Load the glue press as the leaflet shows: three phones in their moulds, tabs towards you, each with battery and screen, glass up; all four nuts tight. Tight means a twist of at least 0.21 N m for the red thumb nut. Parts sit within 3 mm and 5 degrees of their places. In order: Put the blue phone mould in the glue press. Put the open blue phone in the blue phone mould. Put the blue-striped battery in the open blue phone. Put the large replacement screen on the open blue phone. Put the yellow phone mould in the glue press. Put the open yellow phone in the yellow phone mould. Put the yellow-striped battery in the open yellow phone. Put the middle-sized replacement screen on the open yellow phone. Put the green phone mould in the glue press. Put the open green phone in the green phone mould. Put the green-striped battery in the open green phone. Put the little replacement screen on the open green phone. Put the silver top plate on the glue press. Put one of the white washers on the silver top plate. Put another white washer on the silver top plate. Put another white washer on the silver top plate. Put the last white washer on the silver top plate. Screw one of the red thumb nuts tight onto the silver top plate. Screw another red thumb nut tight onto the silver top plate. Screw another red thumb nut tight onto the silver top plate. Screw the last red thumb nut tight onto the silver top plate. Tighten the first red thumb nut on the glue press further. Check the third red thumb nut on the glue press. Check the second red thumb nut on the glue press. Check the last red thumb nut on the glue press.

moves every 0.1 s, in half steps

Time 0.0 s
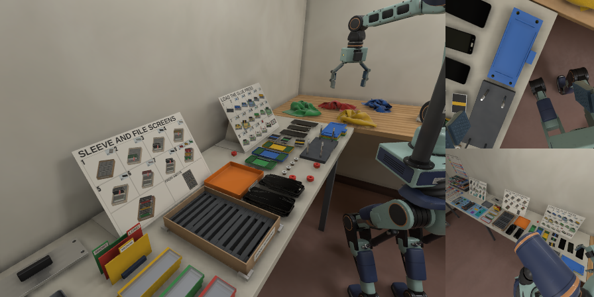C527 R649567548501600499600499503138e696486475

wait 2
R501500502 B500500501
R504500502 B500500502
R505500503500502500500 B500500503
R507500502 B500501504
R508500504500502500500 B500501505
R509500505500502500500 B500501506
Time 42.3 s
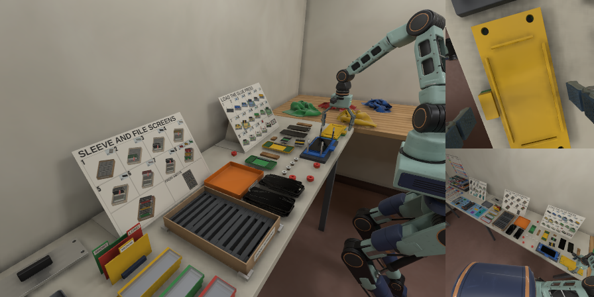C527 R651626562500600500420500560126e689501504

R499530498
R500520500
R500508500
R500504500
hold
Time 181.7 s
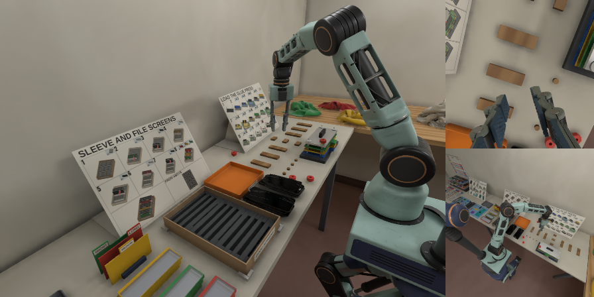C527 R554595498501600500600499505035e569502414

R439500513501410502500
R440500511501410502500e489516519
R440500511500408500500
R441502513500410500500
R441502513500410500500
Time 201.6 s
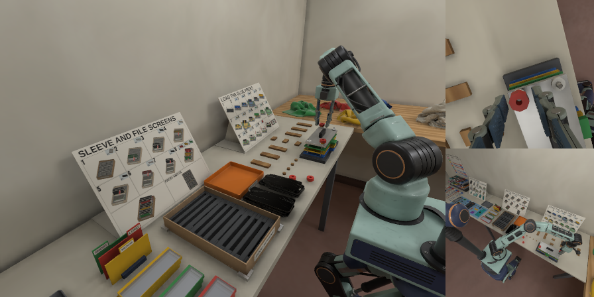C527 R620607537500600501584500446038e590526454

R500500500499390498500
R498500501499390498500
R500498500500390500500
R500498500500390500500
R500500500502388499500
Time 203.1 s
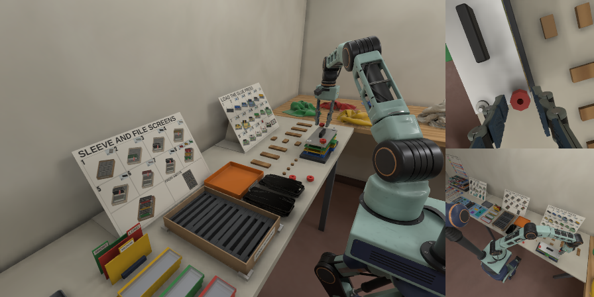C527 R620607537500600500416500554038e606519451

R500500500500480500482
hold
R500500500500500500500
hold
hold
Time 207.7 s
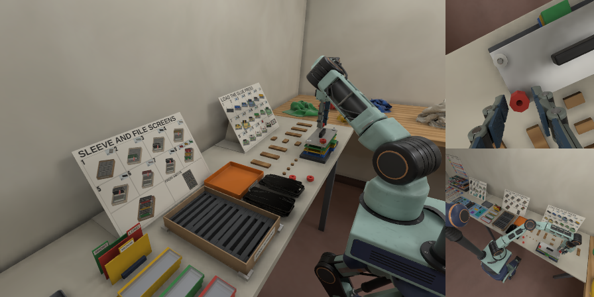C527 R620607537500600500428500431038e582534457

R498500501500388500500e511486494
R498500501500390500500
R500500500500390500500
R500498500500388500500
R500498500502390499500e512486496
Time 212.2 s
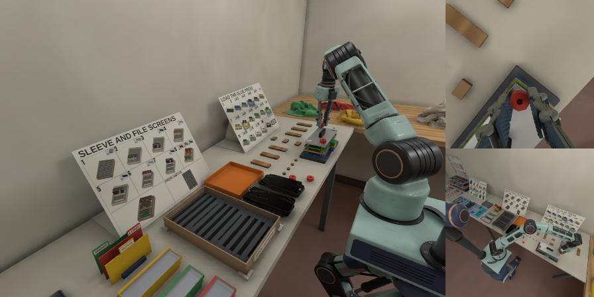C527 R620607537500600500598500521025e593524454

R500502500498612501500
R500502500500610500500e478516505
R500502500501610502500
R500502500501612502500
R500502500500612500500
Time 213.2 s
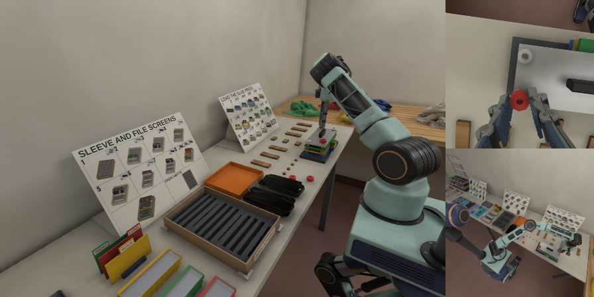C527 R620607537500600500467500405025e584532456

R502502499500612500500
R502502499498612501500
R502502499498606501500e489522506
R500502500500566500500
R500502500500522500500
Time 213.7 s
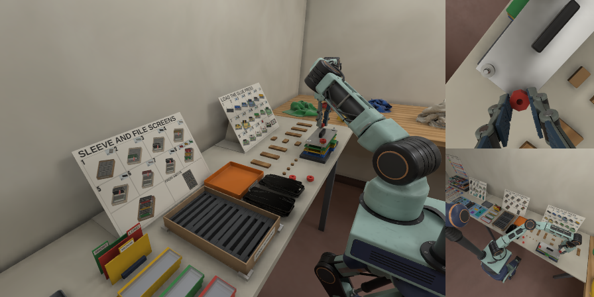C527 R620607537500600500405500468025e581537458

hold
hold
R502502499500500500515
R502502499500500500513
hold
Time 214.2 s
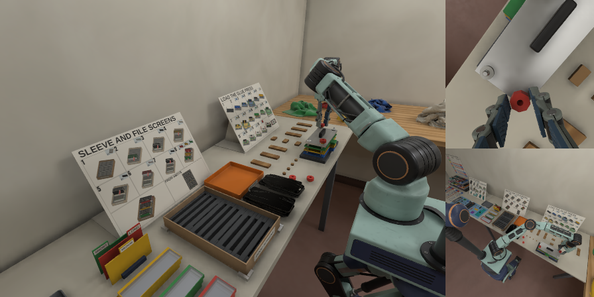C527 R620607537500600500405500469037e580537458

hold
R500500500500474500500
R500500500500428500500
R500500500500398500500
R500498500500388500500
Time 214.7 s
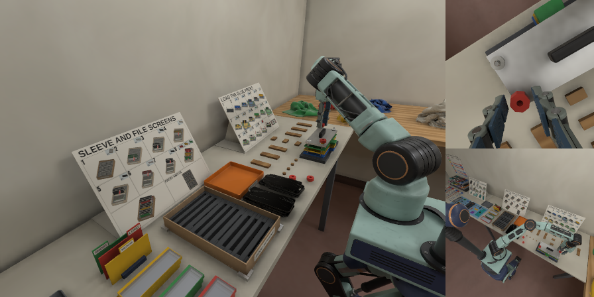C527 R620607537500600500429500430038e582535457

R498498501500386500500e509486495
R498500501502384499500
R500500500502386499500
R502500499500388500500
R500498500500386500500e516488498
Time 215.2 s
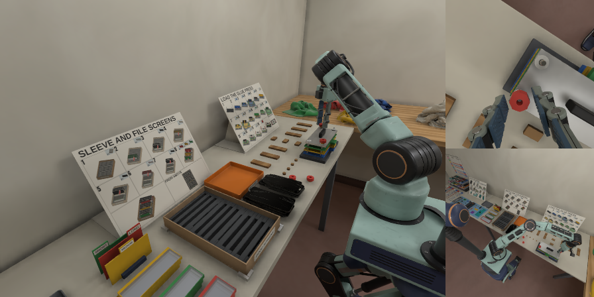C527 R620607537500600500519500402038e586530456

R498500501500386500500
R500500500500384500500
R503500500502386499500
R500498500502386499500
R497498500499386498500
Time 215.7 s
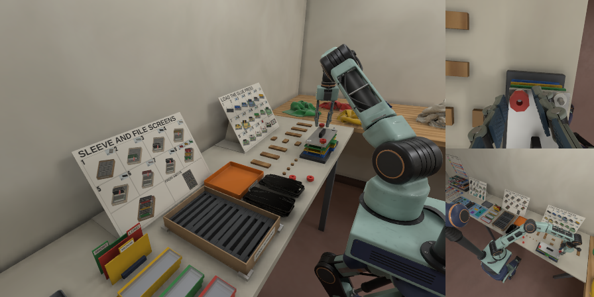C527 R620607537500600500598500483038e591525454

R500500500499386498500e516492498
R500500500500388500500
R500500500500386500500
R501500502502384499500
R500500500502410499500
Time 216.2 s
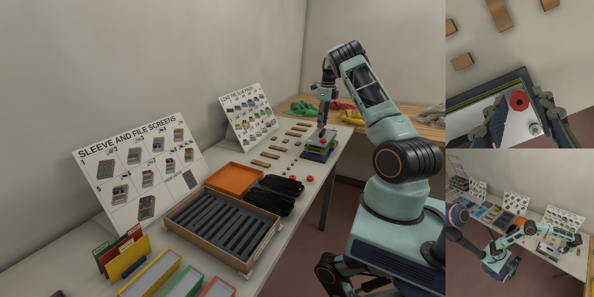C527 R620607537500600500561500579038e597522453

R499500498500458500500
R500498500500490500482
hold
hold
hold
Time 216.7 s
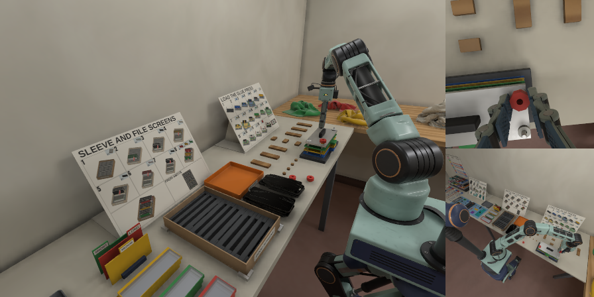C527 R620607537500600500545500589025e598522453

hold
hold
R500502500500526500493
R500502500500570500504e481510505
R500502500498600501500
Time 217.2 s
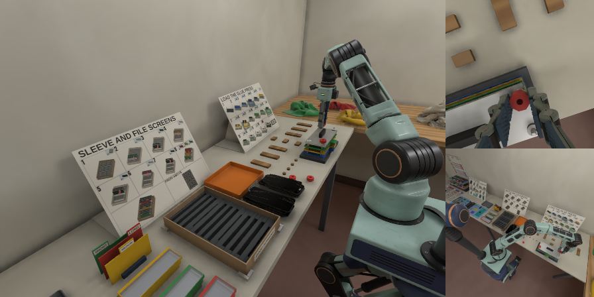C527 R620607537500600500573500569025e596522453

R500502500498608501500
R500502500501610502500
R500502500501612502500
R500502500498610501500e478518507
R500502500498610501500
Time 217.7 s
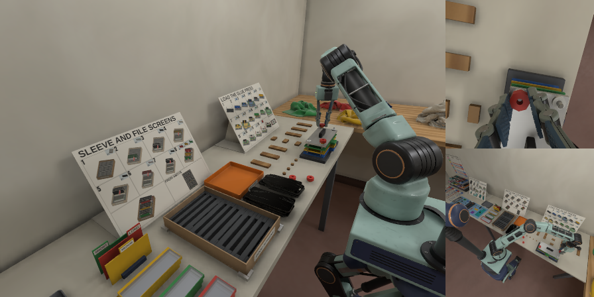C527 R620607537500600500596500472025e590526454

R500502500500610503500
R500502500501610502500
R500502500500610500500
R500502500500610500500e481520505
R500502500500610500500
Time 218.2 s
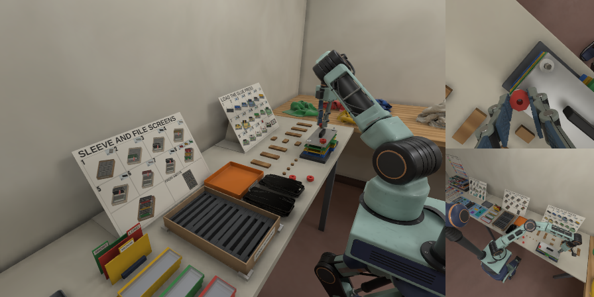C527 R620607537500600500524500403025e586530456

R500502500500610500500
R500502500500598500500
R500502500500576500500e488514504
R500502500500562500500
R500502500500556500500
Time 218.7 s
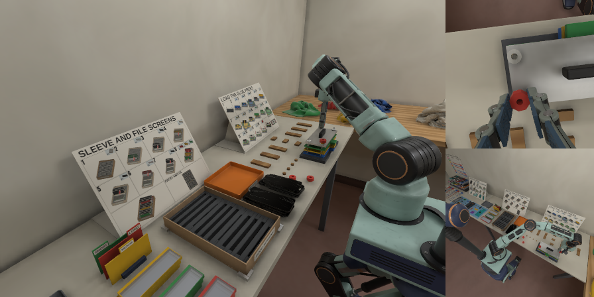C527 R620607537500600500450500413026e583534457

R500502500501542502500
R500502500500522500500
R500502500500508500514
R500502500500502500511
hold
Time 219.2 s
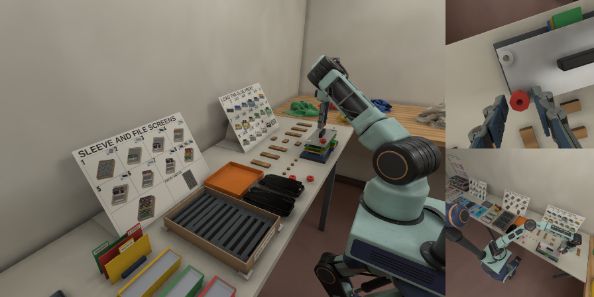C527 R620607537500600500438500421038e582534457

hold
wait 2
R500482500
R499462496500498500500
R491448482500482500500
R476448463500466500503e474460464
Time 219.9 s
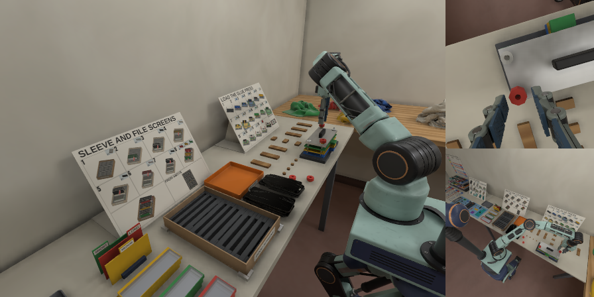C527 R619600535500600500443500418038e582530455

R455464436500458500500e449446441
R441482412499454498495e436436418
R435494401499452498500e440434405
R436500400499454498500e455440401
R436500400497454500500e466442399
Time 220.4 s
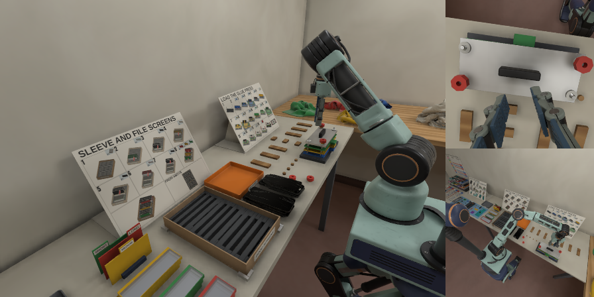C527 R603595512500600501482501402035e568513432

R435498401497454500500e479446399
R434500399497454500500
R436500400499456498500
R435498401499456498500
R434498399497454500500
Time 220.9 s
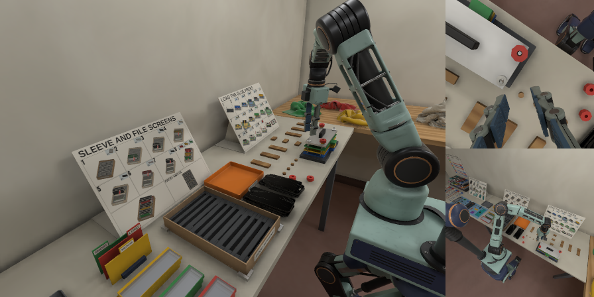C527 R585595485500600501525501403035e568498402

R435500401497454500500e539464408
R435502401497454500500e556466416
R436510403497452500500
R440522407497450500500e543484441
R447548420497444500500e523492464
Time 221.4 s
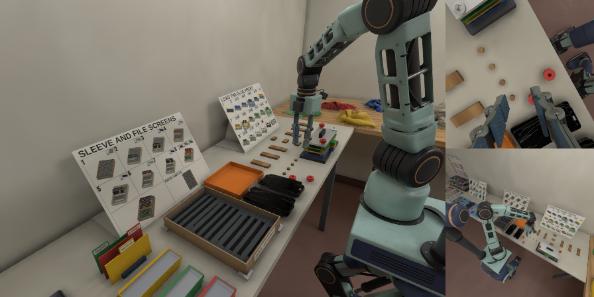C527 R568598459500600501565500424036e581490380

R456574435497442500500
R475584461498450501500
R488580481500460503500
R496562495500472500500
R500542500500484500500
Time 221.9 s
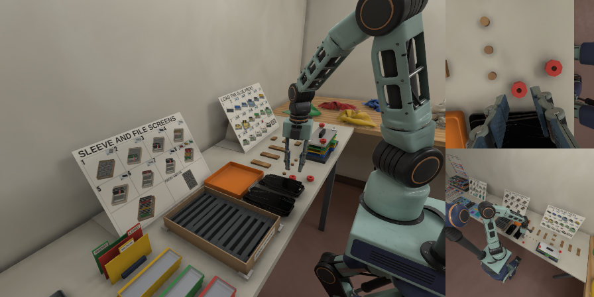C527 R562618449501600500591499459035e578491384

R500520500500492503500
R500506500
R500500500500500500500
hold
R500502500
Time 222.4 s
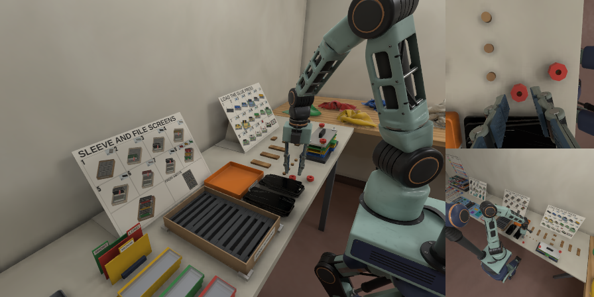C527 R562621449500600500593500462035e576492385

R500516500
R500532500
R500534500
R500526500
R500512500
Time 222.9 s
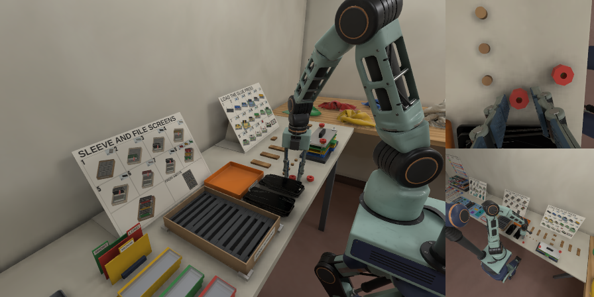C527 R562627449500600500592500462035e571494388

hold
R500500500
hold
R500500500500502500485
hold
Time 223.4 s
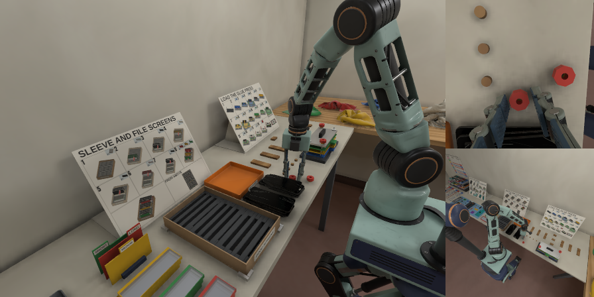C527 R562628449500600500592500461033e571495389

R500500500500500500500
hold
hold
R500500500500500500493
R500500500500500500504
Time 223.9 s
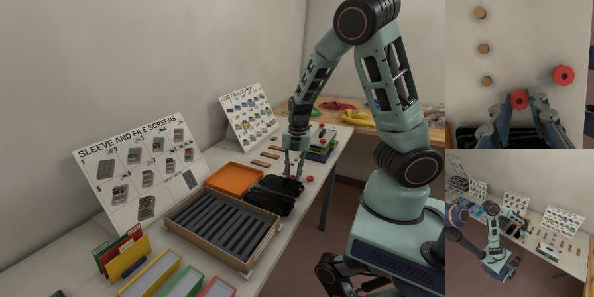C527 R562628449500600500592500461025e571495389

hold
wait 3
R500484500
R500462500
R498434501500498500500
R498418501500496500500e571474470
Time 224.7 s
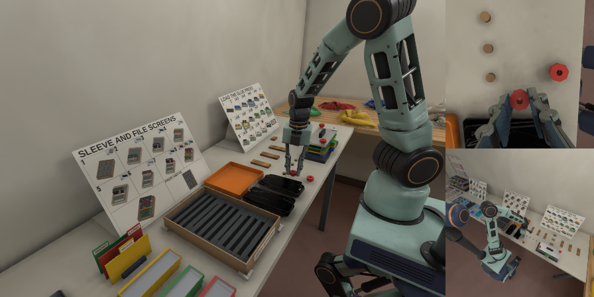C527 R562620449500600500592500462025e578491385

R499426498500482500500e575476482
R500444497499468498500
R502450499499462498500e594484523
R502452496499460498500e638488559
R502438499499446498500e659504579
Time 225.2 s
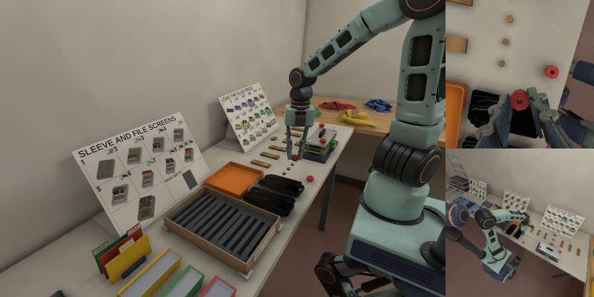C527 R561603448500600500599500489025e606486389

R501414504500428500500
R506406508500418500500
R511414514500412500500e581526545
R519432528499410498500e565530553
R529450543500410497500e551532559
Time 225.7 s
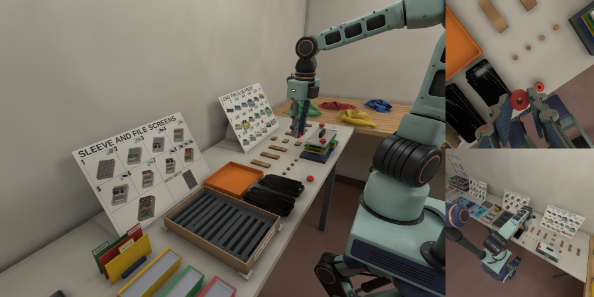C527 R564581453499600501579500562025e636493404

R537466557500410497500e549540566
R547482573500410497500e548548571
R551496582502410499500e547556573
R555500586502410499500e544562572
R554504585502412499500e538566567
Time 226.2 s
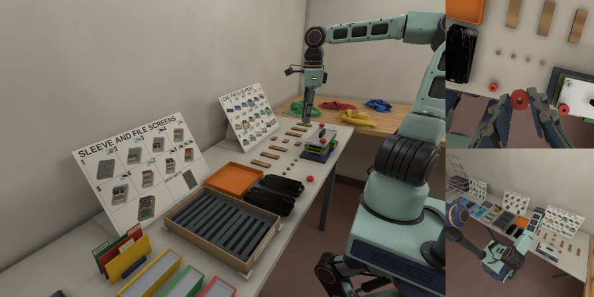C527 R577576473499600500504500600025e650508424

R553508583502412499500e531566562
R547520573502412499500e526566556
R537534560503410498500e524566550
R527552545504410499500
R518566529503414500500
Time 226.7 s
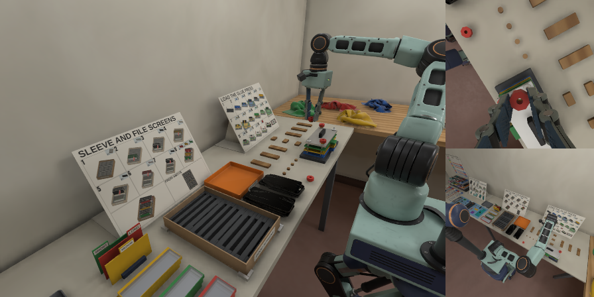C527 R589584491500600499428500570025e658527439

R510566515502426499500
R502558506502442499500
R500544500502460499500
R502530499500474500500
R500516500500486500500
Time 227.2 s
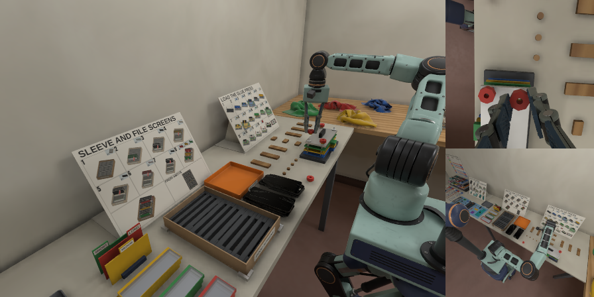C527 R590598493500600500404500526025e662537444

hold
hold
hold
hold
R500488500e501504502
R500476500e500498500
